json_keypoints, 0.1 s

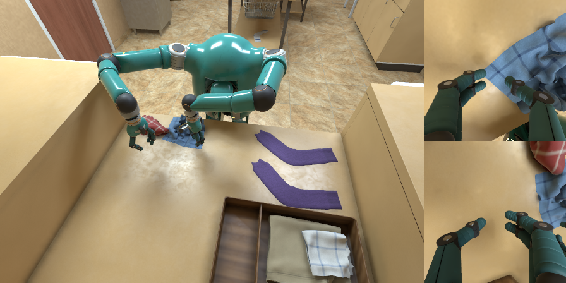R 485 -277 136, 0 0 -100, -87 49 0, 33, tips 0 -25 145, 12 25 147, -12 25 146. L 347 -89 47, 1 1 -100, -71 -71 -1, 32, tips 0 25 145, 12 -23 146, -12 -24 146. Base. Camera 1015 179 878, -62 -17 -77, -21 98 -5
{"right": {"points": [485.1, -277.7, 256.0, 507.8, -290.3, 135.9, 461.7, -264.3, 136.1], "thumb": [0.0, -25.3, 145.4], "index": [11.5, 24.7, 146.5], "middle": [-11.5, 24.7, 146.4]}, "left": {"points": [346.1, -89.4, 167.4, 328.8, -107.0, 47.2, 365.4, -70.5, 47.7], "thumb": [0.0, 25.2, 145.2], "index": [11.5, -23.5, 146.3], "middle": [-11.5, -23.9, 146.5]}, "base": [0.0, 0.0, 0.000]}

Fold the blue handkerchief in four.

{"right": {"points": [485.3, -277.7, 255.6, 507.8, -290.3, 135.5, 461.9, -264.4, 135.7], "thumb": [0.0, -25.6, 145.4], "index": [11.5, 24.0, 146.1], "middle": [-11.5, 24.0, 146.0]}, "left": {"points": [344.1, -88.4, 154.5, 326.7, -106.3, 34.2, 363.6, -69.3, 34.7], "thumb": [0.0, 25.5, 145.3], "index": [11.5, -23.8, 146.4], "middle": [-11.5, -23.7, 146.9]}, "base": [-0.1, 0.0, 0.000]}
